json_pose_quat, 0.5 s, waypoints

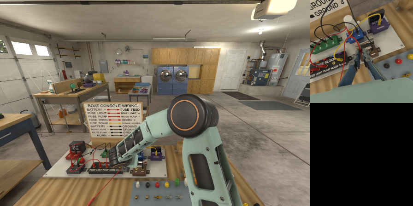R 521 264 107, 60 -8 -79, -13 -99 0, 10. Base. Camera 13 136 681, 94 1 -34, 1 -100 0
{"arm": {"position": [0.521, 0.264, 0.107], "rotation": [0.022, 0.945, -0.062, 0.320], "gripper": 0.010}, "base": [0.000, 0.000, 0.000]}

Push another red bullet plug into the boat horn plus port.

{"arm": {"position": [0.520, 0.259, 0.097], "rotation": [0.023, 0.946, -0.061, 0.319], "gripper": 0.000}}
